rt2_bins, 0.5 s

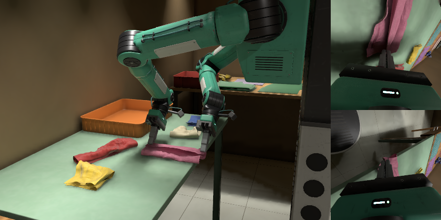R 265 83 33, 1 64 -77, 0 77 64, 2. L 483 78 33, 1 64 -77, -1 77 64, 2. Base. Camera -22 1191 489, 36 -90 -26, -93 -37 -1

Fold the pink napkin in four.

0 128 130 128 128 128 128 247 128 128 128 128 128 128 247 128 128 128
